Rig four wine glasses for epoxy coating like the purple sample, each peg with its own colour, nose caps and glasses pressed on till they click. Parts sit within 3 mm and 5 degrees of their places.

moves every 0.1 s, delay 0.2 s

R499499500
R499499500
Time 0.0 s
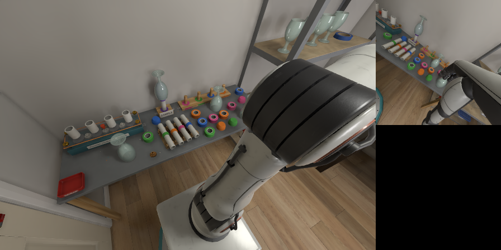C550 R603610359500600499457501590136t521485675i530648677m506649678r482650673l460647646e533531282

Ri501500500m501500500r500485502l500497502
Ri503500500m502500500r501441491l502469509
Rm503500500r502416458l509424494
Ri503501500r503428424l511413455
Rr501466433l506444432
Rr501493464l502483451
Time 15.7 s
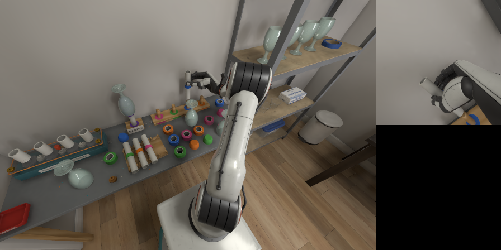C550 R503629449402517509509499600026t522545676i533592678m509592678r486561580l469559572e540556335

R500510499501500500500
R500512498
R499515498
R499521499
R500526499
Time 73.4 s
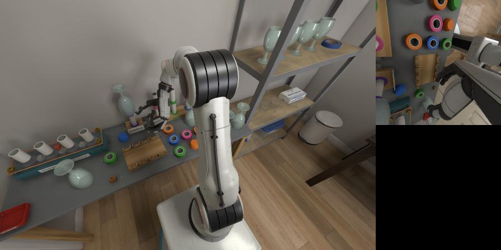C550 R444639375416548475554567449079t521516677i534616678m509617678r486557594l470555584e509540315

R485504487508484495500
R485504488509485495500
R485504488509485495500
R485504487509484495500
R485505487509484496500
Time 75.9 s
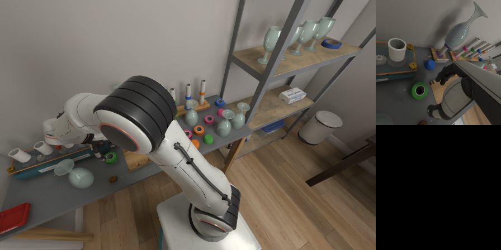C550 R401663346498599485531515594079t521516677i534616678m509617678r486557594l470555584e480542291

R486512502507490501500
R491508502505493501500
hold
R500500501
hold
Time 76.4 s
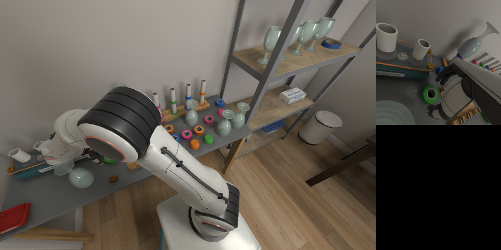C550 R392670347501600499509501600079t521516677i534616678m509617678r486557594l470555584e474546290

hold
R501505502501500501500
R501512503
R501518502
R501520501t500503500i500497500m500497500
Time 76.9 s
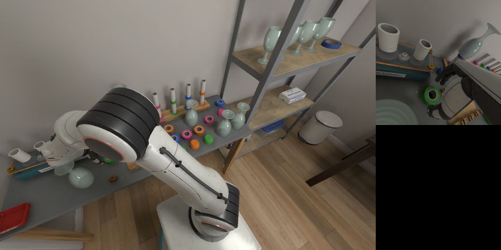C550 R391671347500600500509500600079t521516677i534616678m509617678r486557594l470555584e473546290

R501517500t500505500i500495500m500495500
R502513500t500505500i500495500m500495500
R502506500500500501500t500504500i500495500m500495500
Rt500504500i500495500m500494500
Rt500504500i500495500m500494500
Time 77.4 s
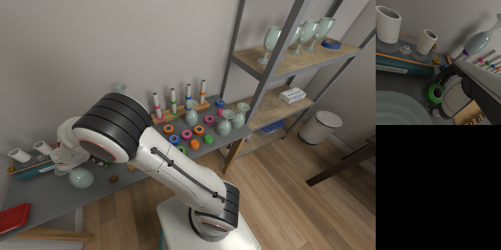C550 R391681348500600500509500600071t521520677i534612678m509612678r486557594l470555584e469550292

Rt500504500i500495500m500494500
Rt500499500i500495500m500499500
Ri500495500
R501494500t500505499i500499500m500497499r500500499
R501487500t501513498i499498499m500494498r500501496l500501497
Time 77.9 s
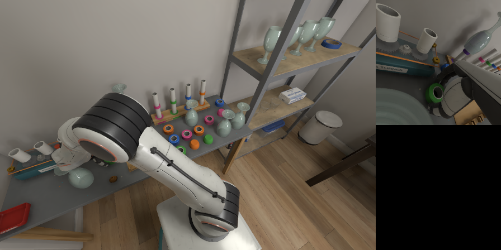C550 R391682348499600500509500600062t521523677i534605678m509606679r486557594l470555584e469550292

R501479499t501519498i499495499m500492498r500500496l501500496
R500475499t501517498i499493499m500492498r500500496l501501496
R501477500t501517498i499492499m500491498r500500496l501501496
R501483500m500490498r500500496
R501492500r500501496l501501497
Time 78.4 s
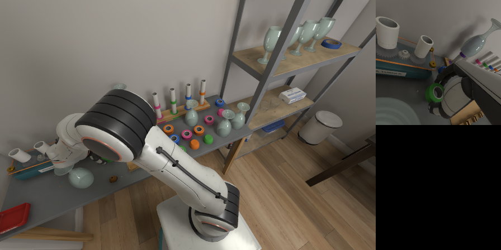C550 R391674348499600500509500600059t522525677i534605678m509606678r486557590l470556581e472547291

Rr500501496l500501497
R501499500
Rr499501496l500501497
hold
Rr499501497l500501497
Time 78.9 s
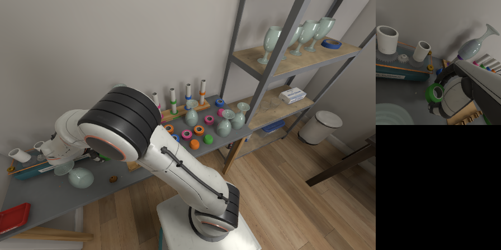C550 R391670348499600500509500600059t522525677i533605678m509605678r486558584l470558576e474546290

R503497499
R507493497t500517498r500502498
R513486496
R520479496
R527474500
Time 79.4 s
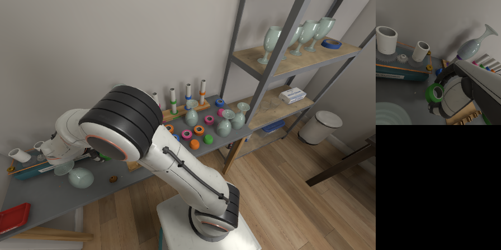C550 R392669348499600500509500600059t522525677i533605678m509605678r486559580l469559573e476545290

R534470505
R538469511
R540469516
R540472520
R539474524
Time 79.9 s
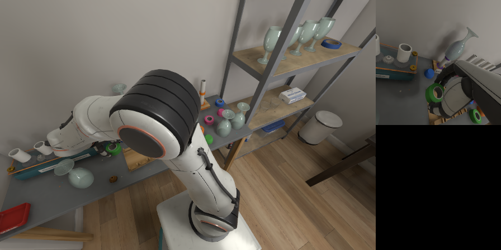C550 R407655349498600501509500600059t521525677i533605678m509605678r486560580l469559572e493535286

R538475527500502499500
R538476529500505498500
R537478531500506498500
R537479533500507499500
R536480534501508499500
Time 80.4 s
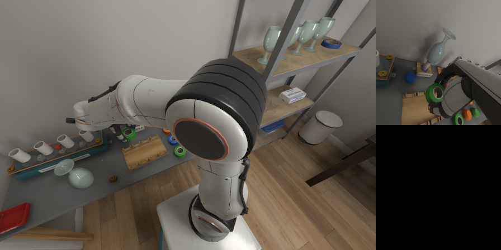C550 R428641362499600500512500599059t521525677i533605678m509605678r486560580l469559572e510531283

R535481536501508499500
R533482536501508499500
R533483538501509499500
R532484539501509499500
R531485540501509500500
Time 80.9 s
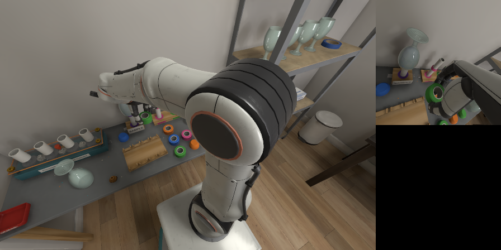C550 R448630381500600499525501597059t521525677i533605678m509605678r486560580l469559572e515530282

R530487541501509500500
R529488543501509499500
R527489544501509499500
R525490545501509499500
R522492546501508499500
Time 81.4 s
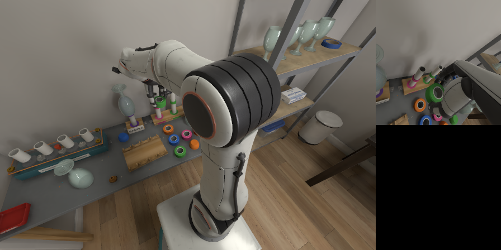C550 R464623403499600499541501591059t521525677i533605678m509605678r486560580l469559572e513531289

R519494547502507499500
R514496545502506499500
R508499539501505499500
R503502530501504500500
R499502521502503500500
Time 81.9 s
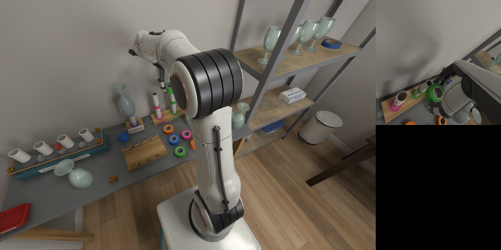C550 R475619427500600499554501584059t521525677i533605678m509605678r486560580l469559572e507537306

R498501512
hold
hold
hold
hold
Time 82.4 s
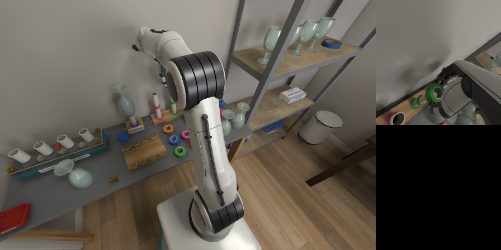C550 R476620438500600499557500582059t521525677i533605678m509605678r486560580l469559572e504541315

R501504502499500500500
R501510504498500500500
R501514503
R501514501
R501511499500500500500
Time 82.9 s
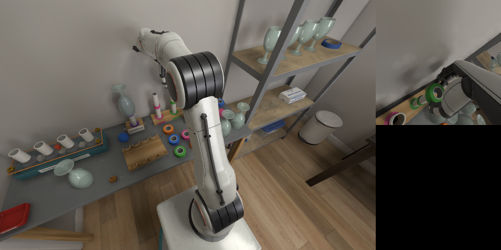C550 R476622439500600498557501582059t521525677i533605678m509605678r486560580l469559572e503542317

R501511499
R501516499
R501522499
R501528499
R501530499
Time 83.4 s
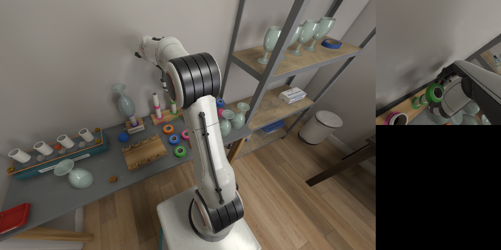C550 R476630439500600498557502582059t521525677i533605678m509605678r486560580l469559572e503544318

R501527499
R500522499
R500517499
R501510499
R501504499
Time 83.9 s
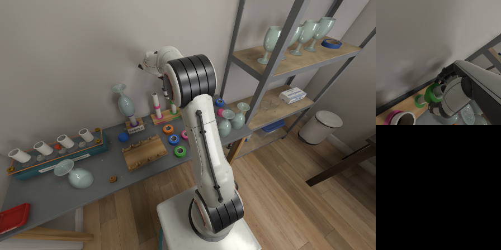C550 R476645439500600497557502582059t521525677i533605678m509605678r486560580l469559572e501546322

hold
hold
hold
hold
hold
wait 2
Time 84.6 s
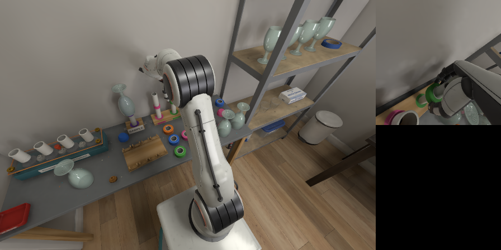C550 R476648439500600498557501582059t521525677i533605678m509605678r486560580l469559572e501546322

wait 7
Rt500514498i500494499m500493498r500501499
R501499499t500505499i500498499m500497499
Rt500499500i500501500m500501500r500499500
R501498500t500499500r500499500
R501492500t500499500i500502500m500502500
R500485499t500498500i500503500m500502500
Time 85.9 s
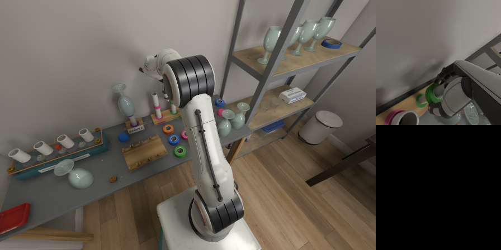C550 R476648439500600498557502582061t521523677i534605678m509606678r486560579l469559572e501546322

R500475499t500496500i500506500m500506500r500500501l500499501
R500467499t500494500i500507500m500508500r500497504l500498505
R501460499t500497500m500506500r500498508
R500458496t500500499i500502500m500502500l501498508
R498464488500499500500t500499500i500503500m500502500r500500504l501499505
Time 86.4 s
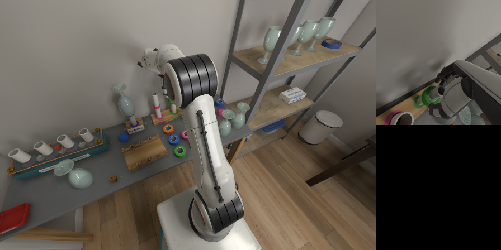C550 R476638439500600498557501582072t521519677i534612678m509612678r486559581l469558574e502545320

R496474478500498500500t500498500r500500503l500500504
R494487465500498500500r500500503l501500502
R492500456500497500500l501500503
R492513454500496500500r500500503
R492524456499496500500r500500503
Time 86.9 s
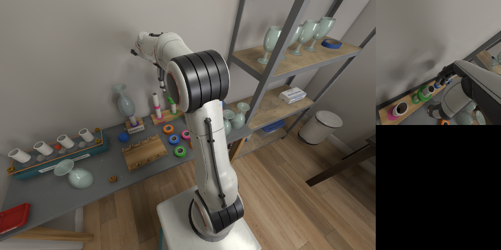C550 R474622430500600499555501583078t521516677i534616678m509616678r486557589l469556582e505538309

R493533461499497500500r500500503l500499501
R495539466500497500500
R496544471500496500500
R497545477499496501500
R498548482499497501500
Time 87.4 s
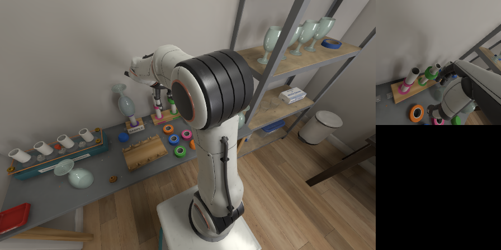C550 R470637408501600500550500587079t521516677i534616678m509616678r486557594l470555585e509533296

R499548487500497500500
R499542492500497500500
R500534495500498501500
R501524498
R501516499
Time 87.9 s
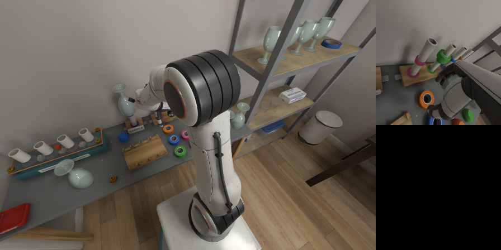C550 R468662399501600499544500590079t521516677i534616678m509616678r486557594l470555585e505535300

R501507499501500500500
hold
hold
hold
R501506500499499500500
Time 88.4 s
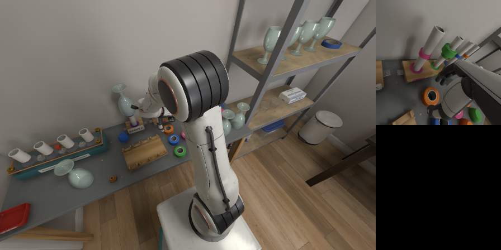C550 R468670399500600500543500590079t521516677i534616678m509616678r486557594l470555585e502537304

R501513499
R501519499
R500520499t500503500i500497500m500497500
R500518499t500505500i500495500m500495500
R501513499t500505500i500495500m500495500
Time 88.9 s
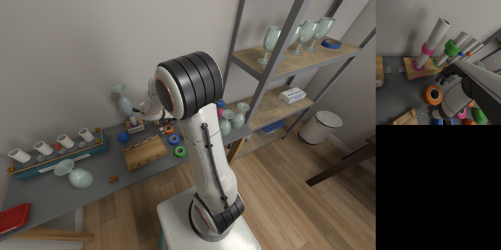C550 R468677399500600499542501591079t521516677i534616678m509616678r486557594l470555585e500538307

R501506500t500505500i500495500m500495500
R501501500t500504500i500495500m500494500
Rt500504500i500495500m500494500
Rt500504500i500495500m500494500
Rt500499500i500495500m500500499
